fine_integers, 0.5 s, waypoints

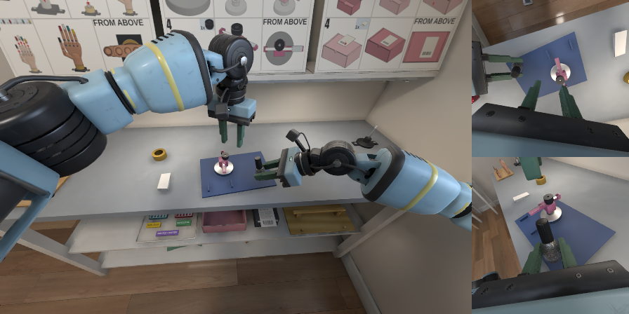R 562 -87 833, 30 77 -56, 93 -36 0, 32. L 600 -1 928, 0 0 -100, 44 90 0, 38. Base. Head -1 43. Camera 228 -2 1210, 73 -2 -68, -3 -100 0
56206,-8667,83280,-19660,-13522,-10443,3162,59990,-87,92815,-7067,-30578,9,3775,0,0,0,-260,7522

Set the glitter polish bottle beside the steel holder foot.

57166,-3163,80992,-16777,-12617,-12117,2051,60088,-2859,91705,-7067,-30581,19,3775,19,-4,2,-275,7495
